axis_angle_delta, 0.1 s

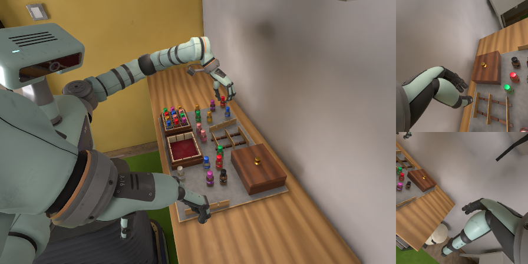R 336 -408 419, 0 0 -100, 100 0 0, 81, tips 13 -10 103, 18 89 104, 3 90 105. L 614 99 261, 0 0 -100, -73 68 0, 19, tips 13 -23 105, 18 -55 106, 4 -55 105. Base. Camera 361 -557 685, 16 75 -64, 96 -27 -7

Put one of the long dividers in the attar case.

left position: 1.1 3.3 -3.0; rotation: 0.05 0.03 -1.00 9.0; gripper: 1.3; thumb: 0.0 -0.1 0.0; index: 0.0 0.2 0.0; middle: 0.0 0.1 0.0
base: 0.0 0.0 0.0
